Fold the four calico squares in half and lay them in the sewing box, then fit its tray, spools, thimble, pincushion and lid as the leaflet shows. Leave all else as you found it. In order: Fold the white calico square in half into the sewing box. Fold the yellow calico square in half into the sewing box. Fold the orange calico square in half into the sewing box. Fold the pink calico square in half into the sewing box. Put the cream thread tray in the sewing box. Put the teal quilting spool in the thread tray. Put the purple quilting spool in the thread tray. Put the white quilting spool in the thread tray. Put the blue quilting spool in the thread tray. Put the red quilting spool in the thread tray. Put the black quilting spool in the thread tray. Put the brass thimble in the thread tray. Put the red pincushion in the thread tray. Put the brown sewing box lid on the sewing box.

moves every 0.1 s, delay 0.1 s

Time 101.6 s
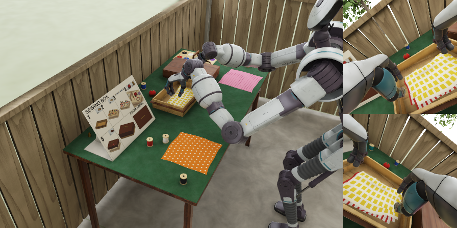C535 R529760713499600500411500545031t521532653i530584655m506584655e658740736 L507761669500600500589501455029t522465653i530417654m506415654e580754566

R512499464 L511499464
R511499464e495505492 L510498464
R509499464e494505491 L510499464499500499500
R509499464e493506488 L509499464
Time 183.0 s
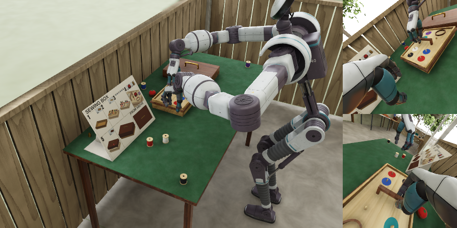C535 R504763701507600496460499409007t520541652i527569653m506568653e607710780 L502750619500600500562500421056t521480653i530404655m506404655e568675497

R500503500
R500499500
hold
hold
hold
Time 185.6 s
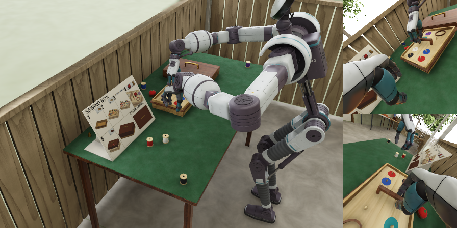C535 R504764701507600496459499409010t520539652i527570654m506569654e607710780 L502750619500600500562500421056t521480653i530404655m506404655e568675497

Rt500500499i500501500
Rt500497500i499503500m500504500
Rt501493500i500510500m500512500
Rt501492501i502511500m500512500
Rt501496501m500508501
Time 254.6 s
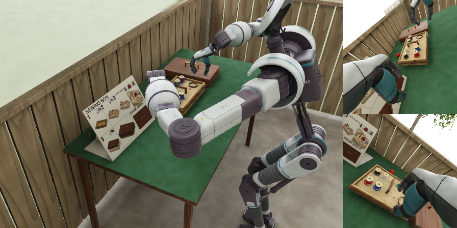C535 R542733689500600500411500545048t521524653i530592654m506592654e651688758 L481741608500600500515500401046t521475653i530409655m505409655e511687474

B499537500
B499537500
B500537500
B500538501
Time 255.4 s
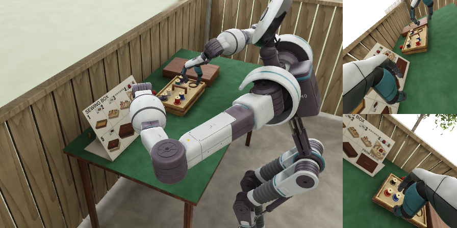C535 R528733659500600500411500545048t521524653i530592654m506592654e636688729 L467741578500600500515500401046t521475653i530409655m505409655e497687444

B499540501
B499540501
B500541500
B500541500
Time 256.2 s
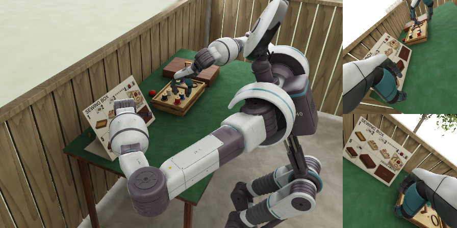C535 R512733626500600500411500545048t521524653i530592654m506592654e621688696 L452741545500600500516500401046t521475653i530409655m505409655e482687411

B499541501
B499541500
B499541500
B499541501
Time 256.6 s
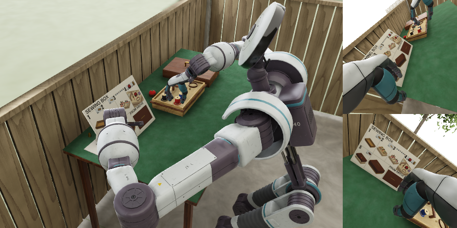C535 R504733610500600500410500545048t521524653i530592654m506592654e613688680 L444741529500600500516500401046t521475653i530409655m505409655e475687395

B500541501
B500541500
B499540500
B499540500
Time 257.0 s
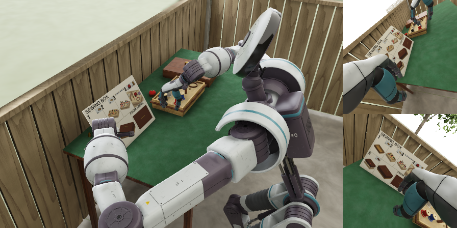C535 R496733594500600500410500544048t521524653i530592654m506592654e605688664 L437741512500600500516500401046t521475653i530409655m505409655e467687378

B499539500
B499539500
B499538501
B499538501
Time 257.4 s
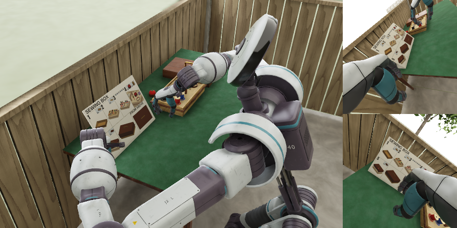C535 R489733578500600500410500544048t521524653i530592654m506592654e598688649 L430741497500600500516500401046t521475653i530409655m505409655e460687363

B500537500
B500536500
B499535500
B499535501
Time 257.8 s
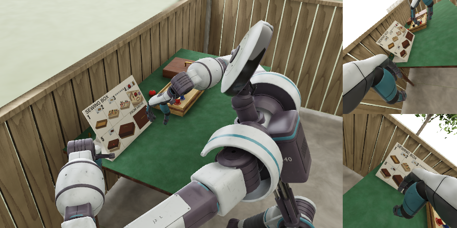C535 R482733564500600500410500544048t521524653i530592654m506592654e590688634 L422741482500600500516500401046t521475653i530409655m505409655e453687348

B499534501
B499534500
B499533500
B500532500
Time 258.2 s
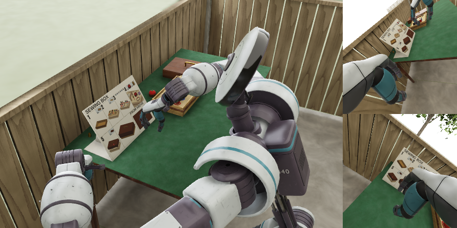C535 R476733550500600500410500544048t521524653i530592654m506592654e584688620 L416741468500600500516500401046t521475653i530409655m505409655e447687334

B500530500
B500529500
B499528501
B499528501
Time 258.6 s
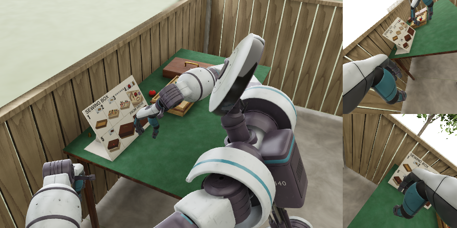C535 R470733538500600500410500544048t521524653i530592654m506592654e578688608 L411741456500600500516500401046t521475653i530409655m505409655e442687322

B499527500
B500525500
B500524500
B500523500
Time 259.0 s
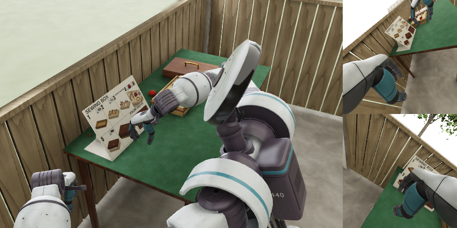C535 R465733527500600501410500544048t521524653i530592654m506592654e573688598 L406741445500600500517500401046t521475653i530409655m505409655e437687311

B499522500
B499520500
B500519500
B500518500
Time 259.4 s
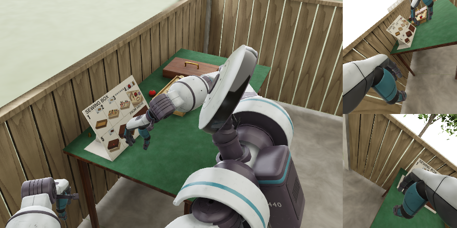C535 R462733519500600500410500544048t521524653i530592654m506592654e569688589 L402741437500600500516500401046t521475653i530409655m505409655e433687303

B500517501
B500515501
B500514500
B499513500
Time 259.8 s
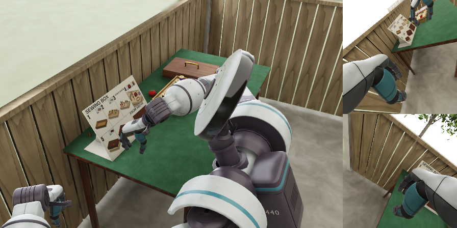C535 R458733513500600500410500544048t521524653i530592654m506592654e566688582 L399741431500600500517500401046t521475653i530409655m505409655e430687296

B499512500
B500510500
B500508500
B500507500
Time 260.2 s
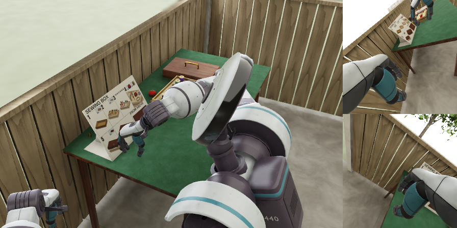C535 R456733508500600501410500544048t521524653i530592654m506592654e564688578 L397741426500600500517500401046t521475653i530409655m505409655e428687291

B500506500
B500504500
B500503500
hold
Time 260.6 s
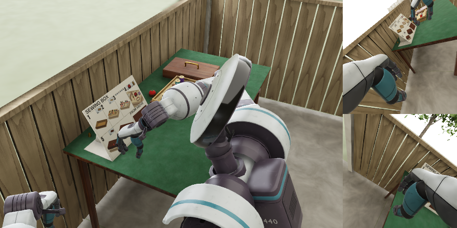C535 R455733506500600500410500544048t521524653i530592654m506592654e563688575 L396741424500600500517500401046t521475653i530409655m505409655e427687289

B501502498
B506505492
B512510482
B518515473
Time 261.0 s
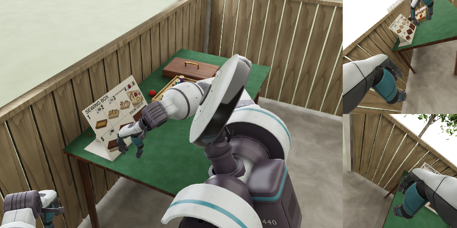C535 R456733507500600500411500545048t521524653i530592654m506592654e563688575 L395741426500600500515500401046t521475653i530409655m505409655e424687289

B524520466
B529524460
B533528453
B537530448
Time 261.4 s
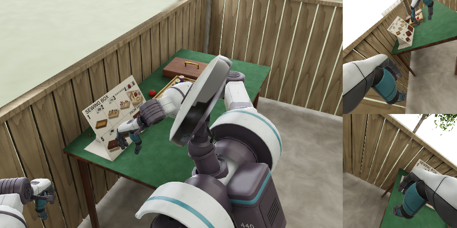C535 R453733515500600500416500555048t521524653i530592654m506592654e567688571 L384741441500600500504500400046t521475653i530409655m505409655e402687300

B540532444
B542533441
B543534439
B543534440
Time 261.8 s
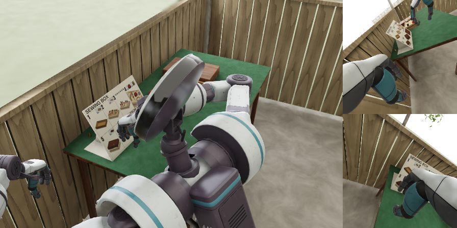C535 R452733527500600500427500568048t521524653i530592654m506592654e574688563 L371741466500600500487500401046t521475653i530409655m505409655e365687324

B542534441
B540532443
B537530447
B534527452
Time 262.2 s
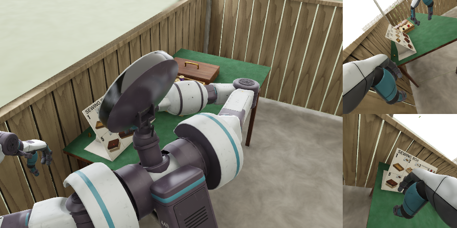C535 R453733540500600500440500580048t521524653i530592654m506592654e580688553 L363741494500600500470500405046t521475653i530409655m505409655e332687356

B530524458
B524521465
B519516473
B513511481
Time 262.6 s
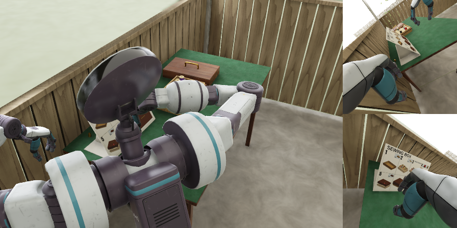C535 R455733548500600500450500587048t521524653i530592654m506592654e583688546 L360741514500600500458500409046t521475653i530409655m505409655e311687382

B507506489
hold
hold
hold
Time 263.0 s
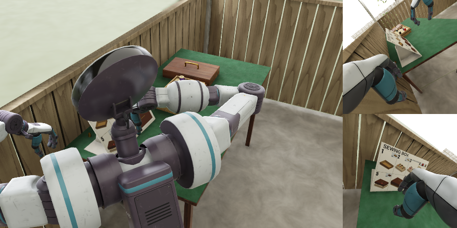C535 R456733550500600500453500588048t521524653i530592654m506592654e584688543 L360741518500600500456500410046t521475653i530409655m505409655e306687391

hold
hold
L499503505
L500506509500501500500
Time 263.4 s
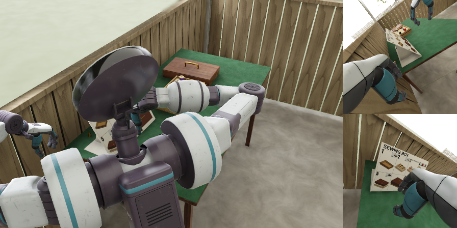C535 R456733550500600500453500588048t521524653i530592654m506592654e584688543 L360741518500600500456500410046t521475653i530409655m505409655e306687390

L501510515500502500500
L501514521500503500500
L501517527500503500500
L501518529500503500500
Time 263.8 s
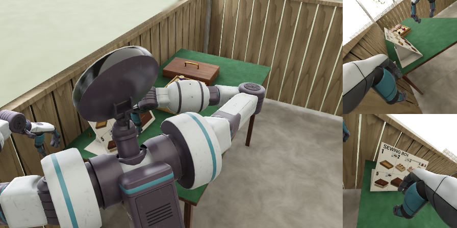C535 R456733550500600500453500588048t521524653i530592654m506592654e584688543 L360746526500600500453500412046t521475653i530409655m505409655e306689397

L502518530500503500500
L503517530501503501500
L504517530501503501500e506508530
L505517530500503500500
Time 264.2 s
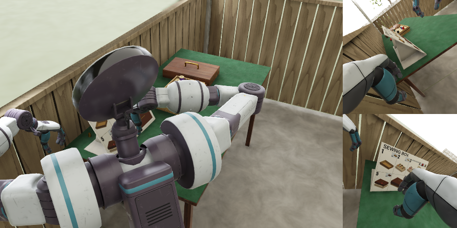C535 R456733550501600500453500588048t521524653i530592654m506592654e583688543 L361754539500600500449500414046t521475653i530409655m505409655e308695410

L507516530500503500500
L508516530501503500500
L508515530501503501500
L509515530501502501500
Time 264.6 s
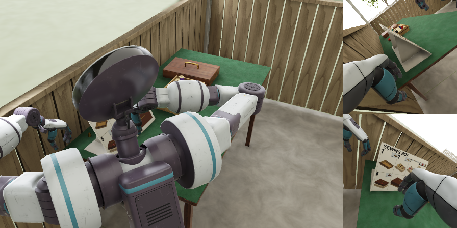C535 R456733550501600500453500588048t521524653i530592654m506592654e583688543 L364761552501600499445500417046t521475653i530409655m505409655e312699424

L510515531501502500500
L510515531501502500500e513507530
L510513531501502500500
L510512531
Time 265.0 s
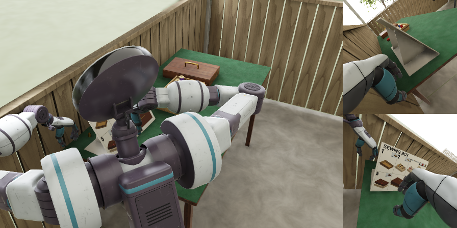C535 R456733550501600500453500588048t521524653i530592654m506592654e583688543 L369768566501600500442500419046t521475653i530409655m505409655e318704437

L510513531500502501500
L510511532
L511509532501501500500
L512508531501501500500
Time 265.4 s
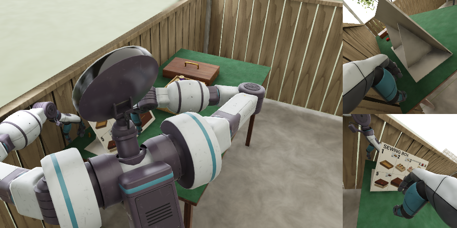C535 R456733550501600500453500588048t521524653i530592654m506592654e583688543 L373773580500600499440499420046t521475653i530409655m505409655e325707451

L514506531e520501529
L515504530
L515504526
L514504521
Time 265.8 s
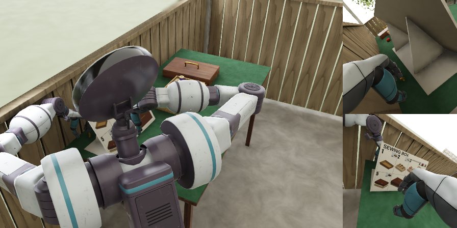C535 R456733550501600500453500588048t521524653i530592654m506592654e583688543 L379775593501600499439500421046t521475653i530409655m505409655e335708464

L509502515
L505500509
hold
hold
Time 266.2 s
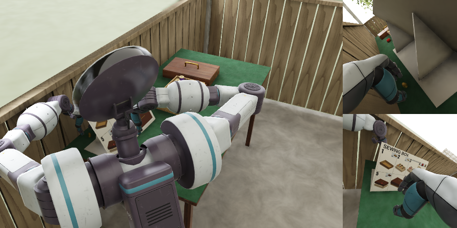C535 R456733550500600500453500588048t521524653i530592654m506592654e583688543 L383776599500600500439500421046t521475653i530409655m505409655e341709471

L500500500
hold
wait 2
L501501500t501499500i499501500m500501500
L502502500
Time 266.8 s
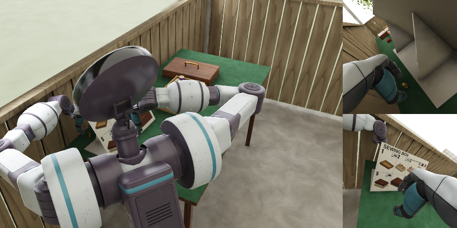C535 R456733550500600500453500588048t521524653i530592654m506592654e584688543 L383776599500600500439500421046t521475653i530409655m505409655e341709471

L503503501i500501500
L503504501
L503505501t500499500i500501500
L502506501m500501500
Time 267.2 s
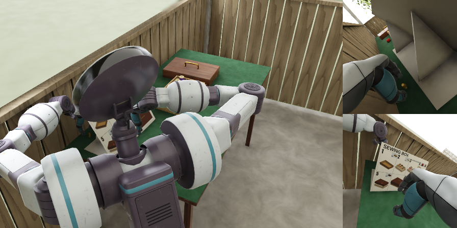C535 R456733550500600500453500588048t521524653i530592654m506592654e584688543 L384777599500600500439500421044t522474653i530410655m505410655e341710471

L501506500t500498500i500502500m500502500
L501506500t500497500i500503500
L500505500t499500500i500501500
L500505500t499500500i500501500
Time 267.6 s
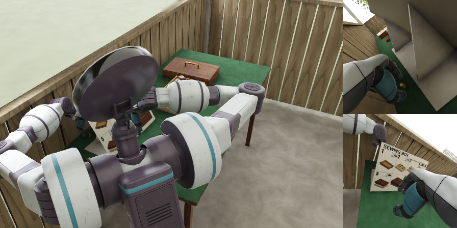C535 R456733550500600500453500588048t521524653i530592654m506592654e584688543 L384780599500600500439500421041t522473653i530412655m505411654e342711471

L500505500t500496499i500503499m500502499
L500505500t500498500i500501500m500502500
L500505500i500502500m500501500e500498501
L500505500t500502500i500499500e500498501
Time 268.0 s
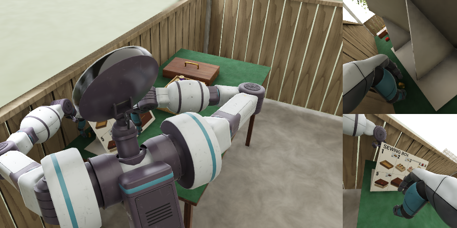C535 R456733550500600500453500588048t521524653i530592654m506592654e584688543 L384782599500600500439500421036t521470653i530414654m505413654e343712471

L500504500t500501500i500501500e501500500
L500504500t500495500i500503500m500502500e501502500
Lt501490499i500506499m500503500e501502500
L500502500500500501500t500499500i500499500m500501500
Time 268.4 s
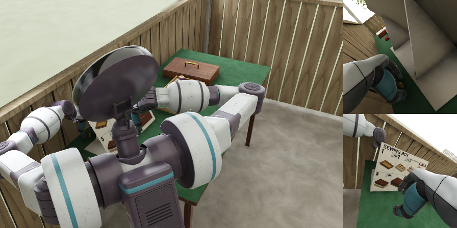C535 R456733550500600500453500588048t521524653i530592654m506592654e584688543 L384784599500600500439500421035t521470653i530415655m505414654e343712472

Li500497500
hold
hold
Lt500498500i500502500m500502500
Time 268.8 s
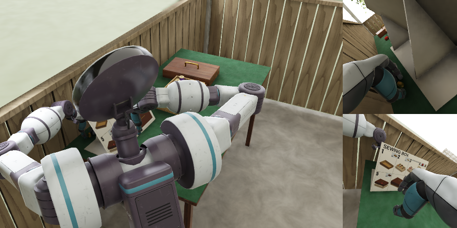C535 R456733550500600500453500588048t521524653i530592654m506592654e584688543 L384784599499600500439500421034t521469653i530415654m505415654e343713472

Lt500495500i500504500m500505500
hold
Lt500496500i500504500m500505500
Lt500497500i500504500m500505500
Lt500497500i500504500m500505500
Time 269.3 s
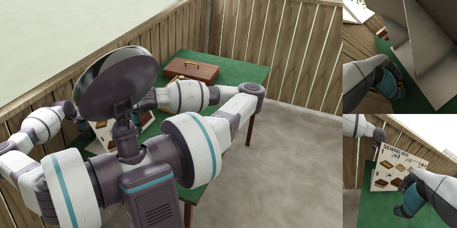C535 R456733550500600500453500588048t521524653i530592654m506592654e584688543 L384784599499600500439500421024t521464653i530419654m505420654e343713472

Lt500497500i500504500m500505500
Lt500497500i500504500m500505500
Lt500496500i500504500m500505500
Lt500496500i500504500m500505500
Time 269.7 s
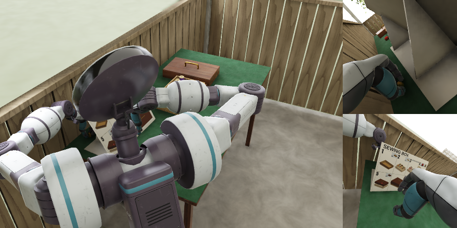C535 R456733550500600500453500588048t521524653i530592654m506592654e584688543 L384784599499600500439500421015t522460653i530424654m505427654e343713472

Lt500496500i500504500m500505500
Lt500501500i501500500m500501500
Lt500497499i500502499
Lt500493498i500504499m501501499
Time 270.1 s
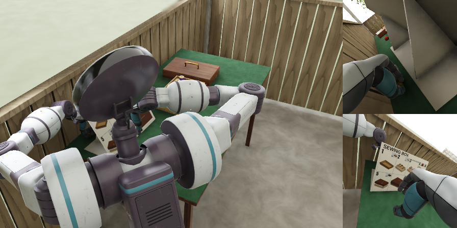C535 R456733550500600500453500588048t521524653i530592654m506592654e584688543 L384784599499600500439500421009t522459653i530427655m505431655e343712472

hold
Lm500503499
Lt500493498
hold
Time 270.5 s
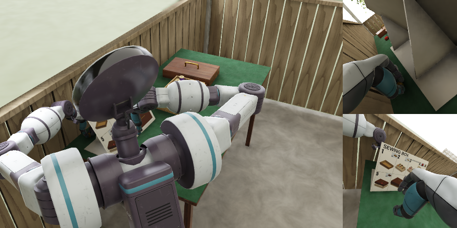C535 R456733550500600500453500588048t521524653i530592654m506592654e584688543 L384784599499600500439500421008t522457653i530428655m506430655e343712472

Li499504498
hold
hold
L499494500
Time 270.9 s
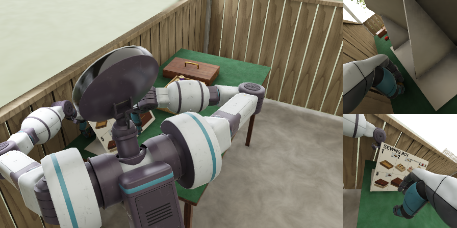C535 R456733550500600500453500588048t521524653i530592654m506592654e584688543 L384784599499600500439500421007t522457653i530428654m505431655e343713472

L499487499500500499500
L497483495
L494484490
L486487479
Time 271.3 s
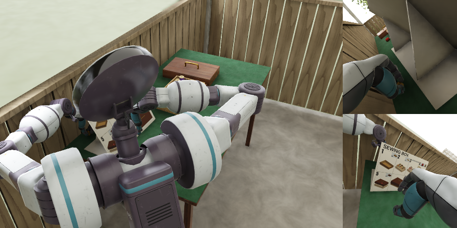C535 R456733550500600500453500588048t521524653i530592654m506592654e584688543 L384780598500600500439500421007t522457653i529428654m505431655e341711471

L480491468e473494469
L478494463e471494465
L479492463500499499500
L481493464499498499500
